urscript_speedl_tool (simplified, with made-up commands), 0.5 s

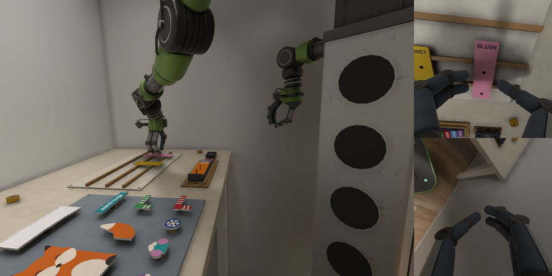R 265 85 816, -31 85 43, -49 -53 69, 6, tips 0 -13 146, 12 11 147, -12 11 147. L -202 193 828, 1 100 0, 17 0 99, 43, tips 0 31 130, 12 -30 131, -12 -30 131. Base. Camera 218, -1 17 99, 100 3 0

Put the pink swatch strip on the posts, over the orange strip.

right: speedl(in_tool([0.000, 0.000, 0.000, 0.00, 0.00, 0.00]), a=5)
right: rq_move(243)
right: set_thumb([0.000, 0.000, 0.000])
right: set_index([0.000, 0.000, 0.000])
right: set_middle([0.000, 0.000, 0.000])
left: speedl(in_tool([0.003, 0.001, 0.011, 0.00, 0.00, 0.00]), a=5)
left: rq_move(168)
left: set_thumb([0.000, 0.000, 0.000])
left: set_index([0.000, 0.000, 0.000])
left: set_middle([0.000, 0.000, 0.000])
set_base([0.000, 0.000, 0.000])
